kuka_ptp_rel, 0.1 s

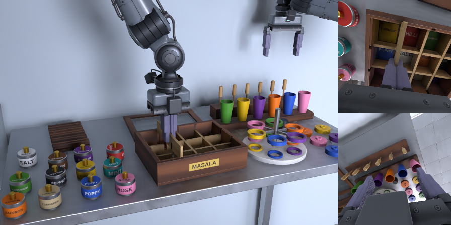R joints 10 1 -44 105 21 -112 24, 377 -5 217, 0 0 -100, 0 -100 0, 94. L joints -2 86 -87 121 -1 -35 -73, 41 400 82, 0 0 -100, 28 -96 0, 5. Torso joints 757. Base. Camera -786 469 479, 92 -8 -37, -8 -100 0

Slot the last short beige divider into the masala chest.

L: PTP_REL {A1 -0.02, A2 -1.01, A3 0.06, A4 -1.14, A5 -0.04, A6 0.15, A7 -0.03}
L: GRIP(0.1)
